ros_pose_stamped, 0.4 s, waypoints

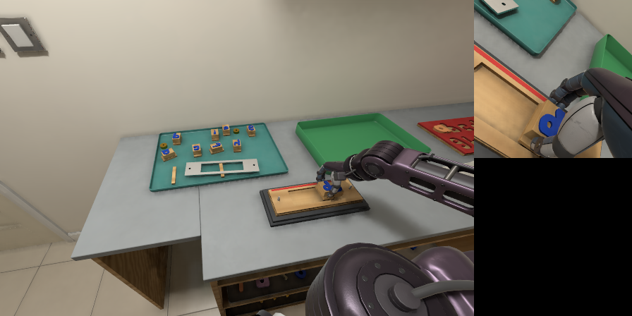R 247 -483 60, -5 11 -99, 88 -46 -10, 37, tips 13 13 104, 19 63 105, 5 63 105, -8 36 47, -18 35 43. Base. Head -37 43. Camera 115 -53 520, 58 -44 -68, -60 -80 0
pose: {position: {x: 0.2469, y: -0.4832, z: 0.0600}, orientation: {x: -0.855, y: -0.515, z: -0.005, w: 0.060}}
gripper: {position: 0.0370}
thumb: {thumb_x: 0.0130, thumb_y: 0.0131, thumb_z: 0.1044}
index: {index_x: 0.0195, index_y: 0.0627, index_z: 0.1053}
middle: {middle_x: 0.0051, middle_y: 0.0627, middle_z: 0.1053}
ring: {ring_x: -0.0085, ring_y: 0.0360, ring_z: 0.0473}
little: {little_x: -0.0183, little_y: 0.0350, little_z: 0.0430}
base: {forward: 0.0000, left: 0.0000, turn_left: 0.000}
head: {pan: -0.649, tilt: 0.751}

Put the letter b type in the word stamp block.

pose: {position: {x: 0.2475, y: -0.4850, z: 0.0557}, orientation: {x: -0.856, y: -0.516, z: -0.019, w: 0.032}}
gripper: {position: 0.0221}
thumb: {thumb_x: 0.0140, thumb_y: 0.0310, thumb_z: 0.1012}
index: {index_x: 0.0187, index_y: 0.0534, index_z: 0.1039}
middle: {middle_x: 0.0047, middle_y: 0.0544, middle_z: 0.1032}
ring: {ring_x: -0.0086, ring_y: 0.0362, ring_z: 0.0472}
little: {little_x: -0.0179, little_y: 0.0346, little_z: 0.0433}
base: {forward: -0.0001, left: 0.0002, turn_left: 0.000}
